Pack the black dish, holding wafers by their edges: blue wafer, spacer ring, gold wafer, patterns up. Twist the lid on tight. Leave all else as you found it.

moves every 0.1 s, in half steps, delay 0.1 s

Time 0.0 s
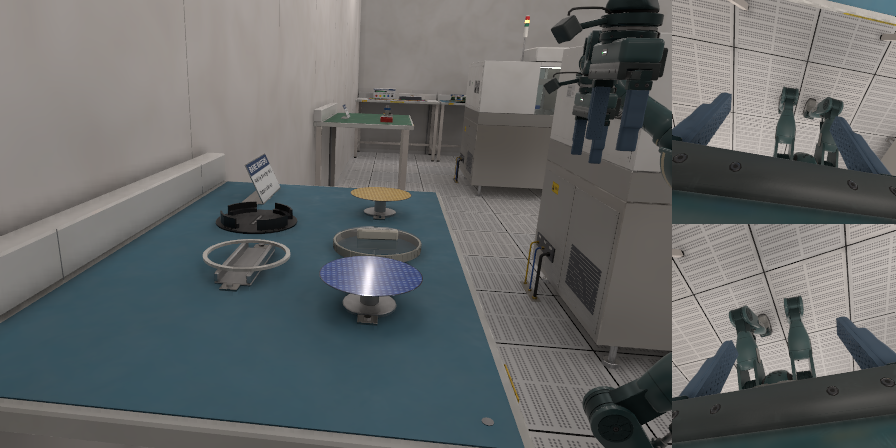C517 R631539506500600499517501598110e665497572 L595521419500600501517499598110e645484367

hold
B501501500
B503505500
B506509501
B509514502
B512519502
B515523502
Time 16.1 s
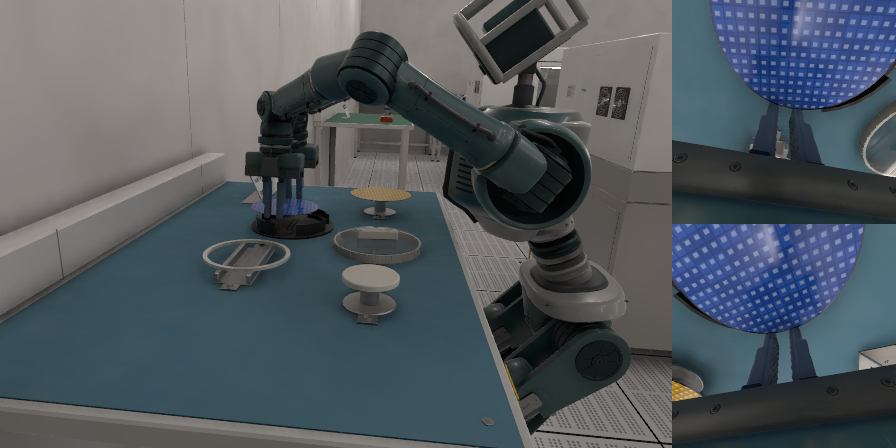C517 R479572537501600509401500516014e532500580 L472571495498600491599500484014e515499440

R516512490 L518512497
R511510493 L510510499
hold
hold
R499498496
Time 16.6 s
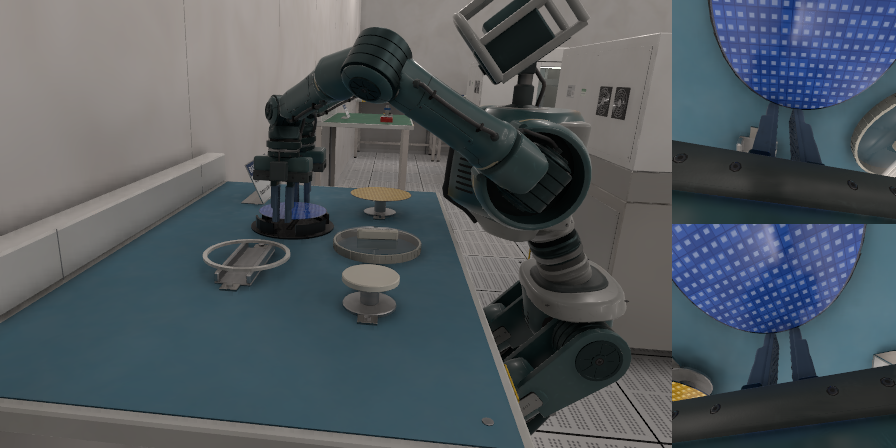C517 R482574536501600509401500516014e533499581 L476573493499600491599500484014e515498437

L501500502
R499504496 L501506502
R498508494 L501512502
R498514494 L501516502
R501518496 L501518504
R501518496 L503518503
R501516496 L503516503
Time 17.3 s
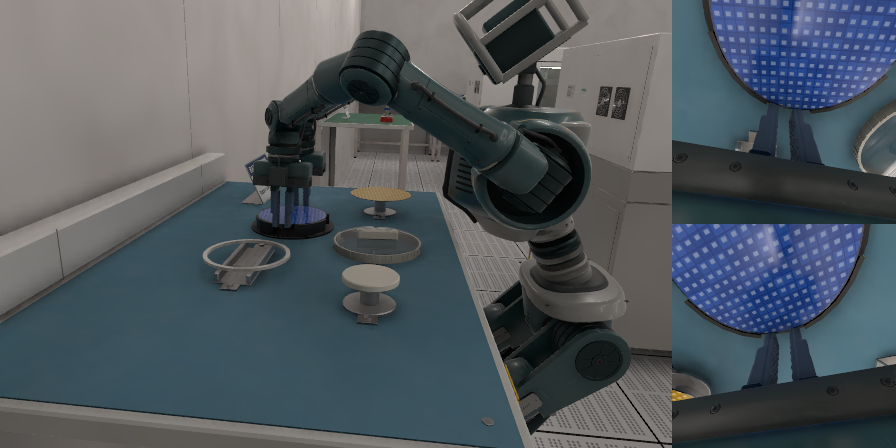C517 R482577535501600509401500516014e532500581 L476576493499600491599500484014e515499437

R499510496 L501510504
R499506496 L501506504
hold
hold
R501500496
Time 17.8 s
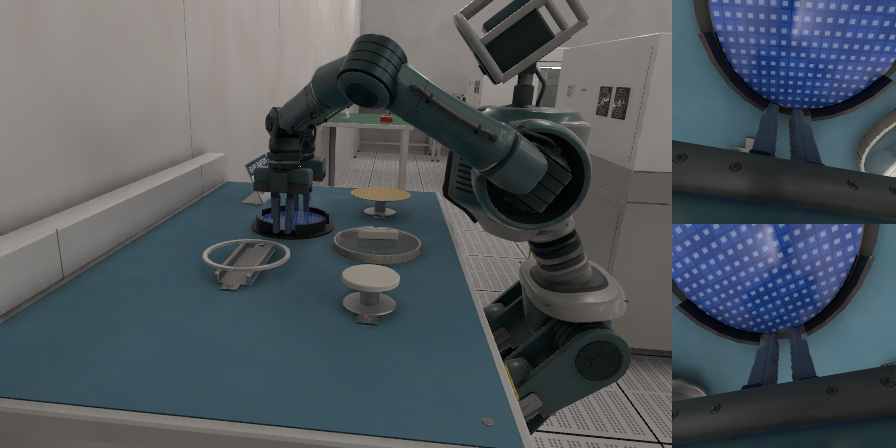C517 R482580535501600509401500516014e531501580 L476579493499600491599500484014e514500437

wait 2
R499498496
hold
R500498500 L500500500e502494501
R501498504 L499500496
R502496508 L498498494
R502496508 L498496492
R501484504 L498484494
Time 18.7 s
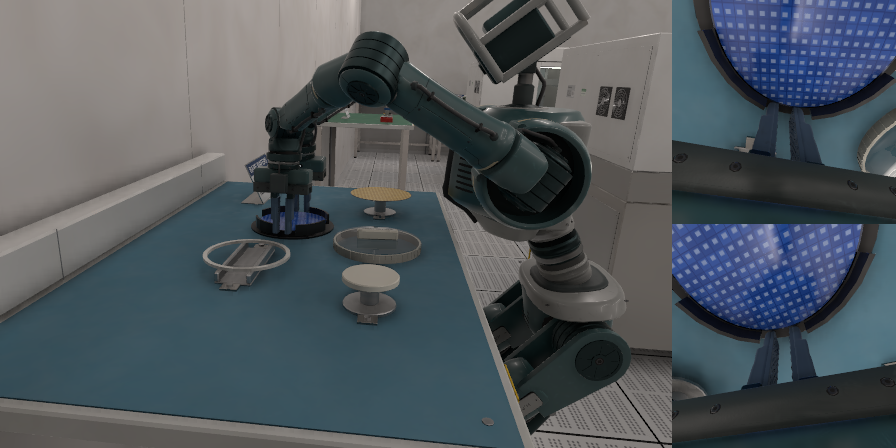C517 R482579536501600509401500516014e532501581 L476579492499600492599500484014e514499437

R499468502 L501466498
R499438502 L499438498
R501416502 L499418498
R500412500 L500412500
R500424500e518470491 L500424500
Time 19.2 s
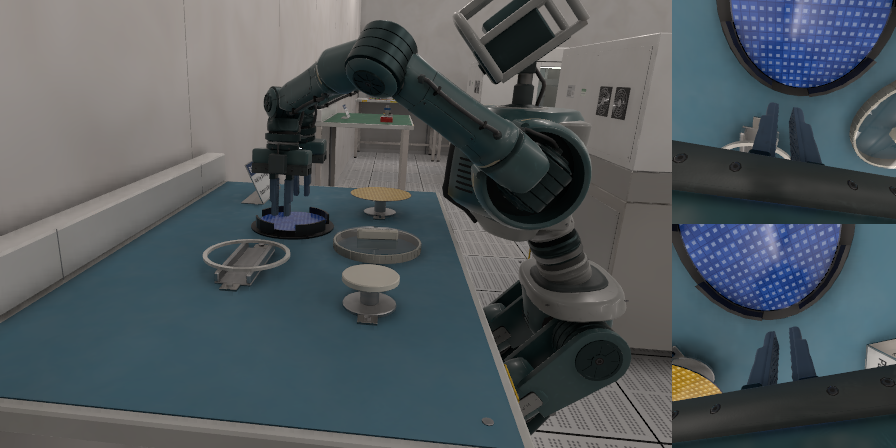C517 R482567537501600508401500516014e535496582 L476567492499600492599500484014e517495435

R500446500 L498446501
R500470500 L500468500
R500488500 L500486500
R500496500
hold
